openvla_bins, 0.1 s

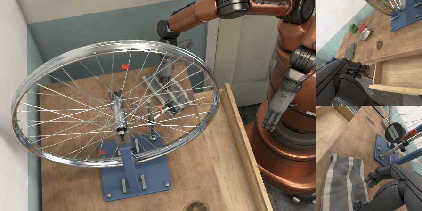R 42 -92 1613, 5 54 84, -19 83 -52, 37, tips 13 15 104, 20 66 105, 5 65 105, -9 34 55. L 372 32 1344, 5 55 83, 57 -70 43, 81, tips 13 10 103, 18 -89 104, 3 -89 105, -11 -90 102. Camera 2245, -5 -55 -83

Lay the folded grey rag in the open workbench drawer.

132 132 126 126 120 117 108 128 124 129 128 128 128 128 129 129 128 128 128 128 128 128 128 128 128 255 128 128 128 128 128 128 128 128 128 128 128 128
